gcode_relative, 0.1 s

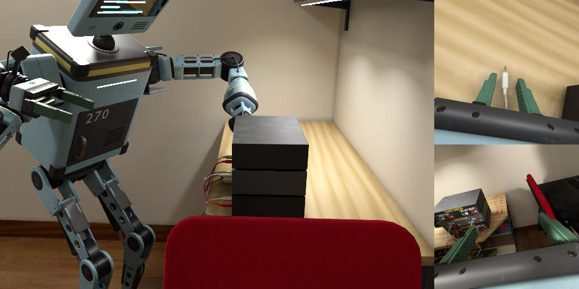R 453 -372 358, 82 47 -34, 50 -87 1, 110. L 574 376 22, 48 44 -76, 67 -74 0, 36. Base. Camera 1164 -887 551, -53 78 -32, 83 56 -1

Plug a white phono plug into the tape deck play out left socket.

T2 G91 G1 X0.0 Y-0.1 Z-2.5
